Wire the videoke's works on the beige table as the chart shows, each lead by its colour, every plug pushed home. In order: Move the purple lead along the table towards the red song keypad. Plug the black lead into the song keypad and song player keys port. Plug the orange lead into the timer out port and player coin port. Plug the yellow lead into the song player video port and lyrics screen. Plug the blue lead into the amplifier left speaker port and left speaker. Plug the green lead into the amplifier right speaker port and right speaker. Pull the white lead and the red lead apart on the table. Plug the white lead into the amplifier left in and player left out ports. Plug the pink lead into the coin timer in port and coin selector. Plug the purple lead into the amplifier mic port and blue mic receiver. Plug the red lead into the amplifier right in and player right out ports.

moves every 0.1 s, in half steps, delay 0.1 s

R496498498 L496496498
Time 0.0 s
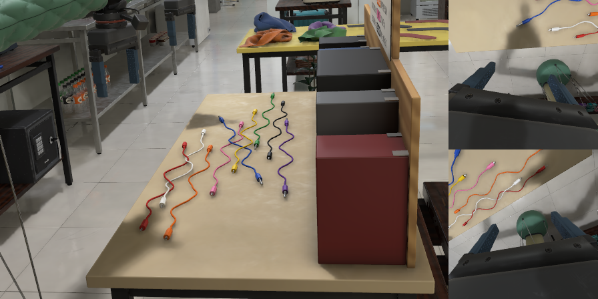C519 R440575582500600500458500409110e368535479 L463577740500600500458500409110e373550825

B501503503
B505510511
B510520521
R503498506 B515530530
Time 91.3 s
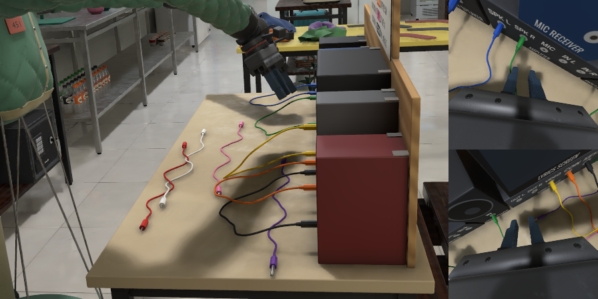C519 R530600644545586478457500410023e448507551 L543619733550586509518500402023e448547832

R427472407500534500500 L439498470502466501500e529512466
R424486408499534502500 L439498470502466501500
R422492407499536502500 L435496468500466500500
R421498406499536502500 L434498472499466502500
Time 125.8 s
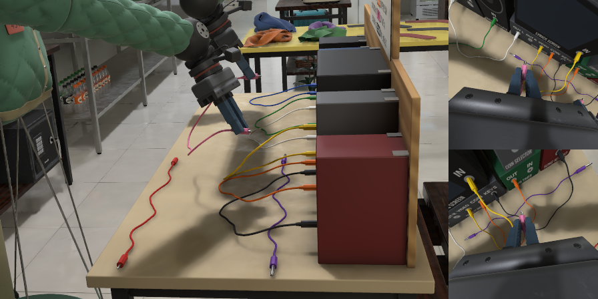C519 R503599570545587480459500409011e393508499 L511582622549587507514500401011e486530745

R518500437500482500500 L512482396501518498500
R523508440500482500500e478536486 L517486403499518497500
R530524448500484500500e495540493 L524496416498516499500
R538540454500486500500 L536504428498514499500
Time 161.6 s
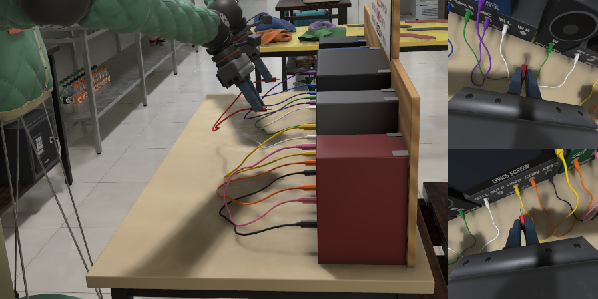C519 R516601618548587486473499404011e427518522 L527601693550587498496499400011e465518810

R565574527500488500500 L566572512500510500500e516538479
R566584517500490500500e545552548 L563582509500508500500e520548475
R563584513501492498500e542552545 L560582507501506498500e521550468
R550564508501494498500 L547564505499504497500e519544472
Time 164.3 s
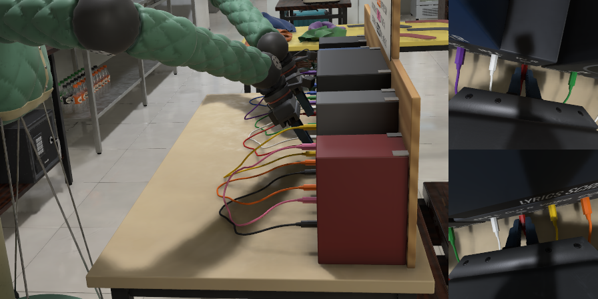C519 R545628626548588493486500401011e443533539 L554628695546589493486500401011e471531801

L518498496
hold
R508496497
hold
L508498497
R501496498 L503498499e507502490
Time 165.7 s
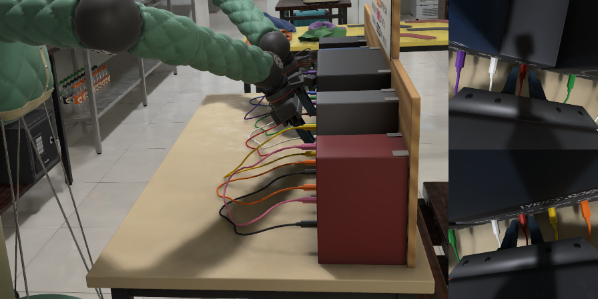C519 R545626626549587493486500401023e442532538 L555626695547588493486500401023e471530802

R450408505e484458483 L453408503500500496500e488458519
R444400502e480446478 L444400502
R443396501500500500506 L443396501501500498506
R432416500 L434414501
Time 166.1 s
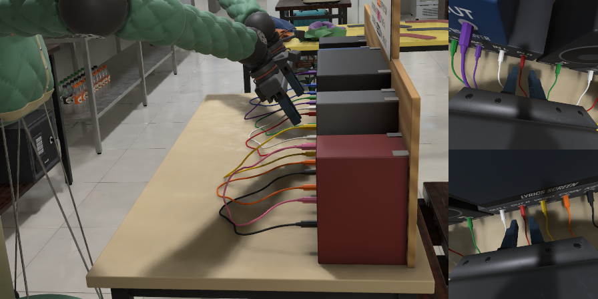C519 R536609626550586493487500401023e438522532 L546609696550586493486500401023e466521809

R424422503500502500514 L425422501500500500514
R412436503 L412438503e480476525
R402448505500500500510 L403448503499500502510e480474521
R394452503 L396452504e480478521
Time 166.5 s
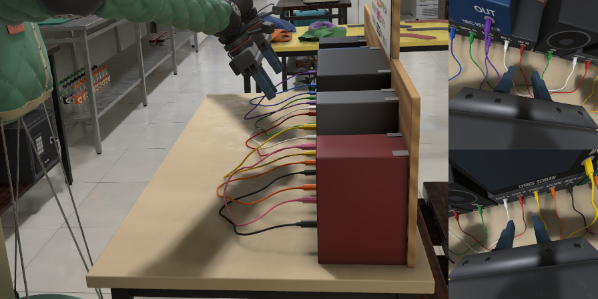C519 R521594627550586493486500401037e431514526 L531594697550586493486500401037e461514816

R392458504501500503509 L392456504502500501509e481486524
R396458504 L396458504e483486518
R401464507499500502503 L401464504502500501503e485486515
R424470503 L423472505e489492512
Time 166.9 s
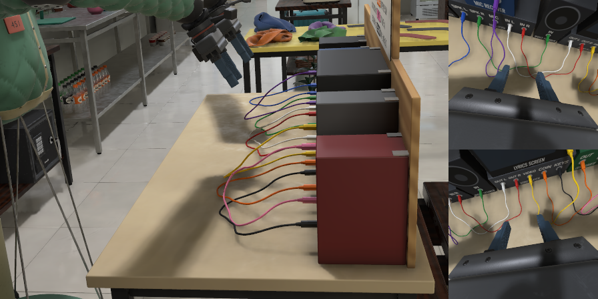C519 R497584628550586493486500401059e421508518 L507584698550586493486500401059e454509823

R446478503 L447478501e495494504
R470488500 L470488500e500498500
R484492501 L485492499e503500499
L491496500e504502497
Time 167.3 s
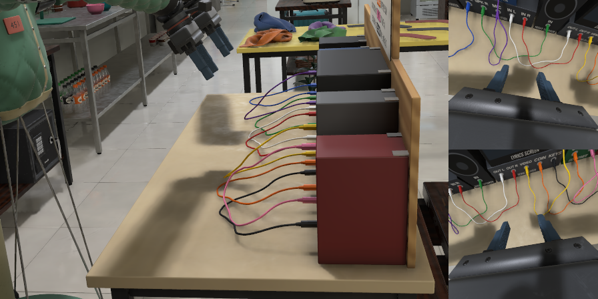C519 R487580629550586493486500401059e419506517 L498580699550586493486500401059e453507825

hold
R496498500
L498496499
hold
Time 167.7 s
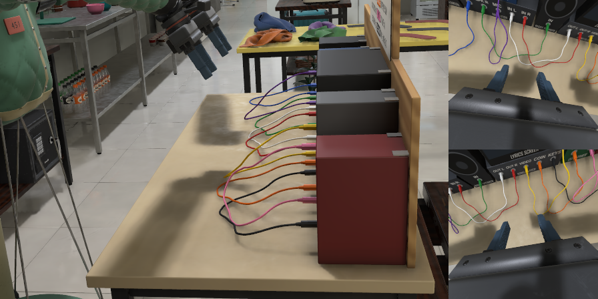C519 R487580629550587493486500401059e419506517 L497580699550587493486500401059e452507825

hold
hold
hold
hold
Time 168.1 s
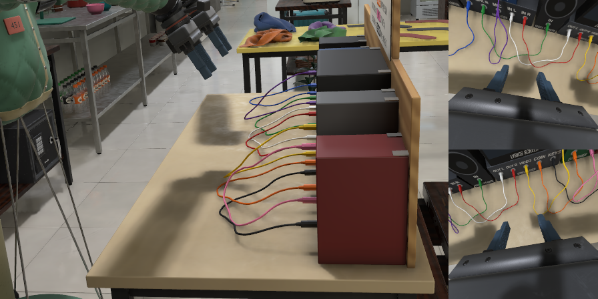C519 R487580629550587493486500401059e419506517 L497580699550587493486500401059e452507825

hold
hold
hold
hold
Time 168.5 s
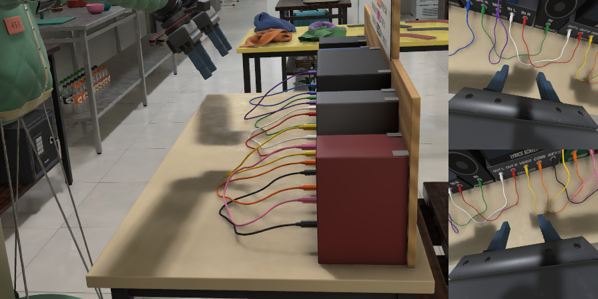C519 R487580629550587493486500401059e419506517 L497580699550587493486500401059e452507825

done
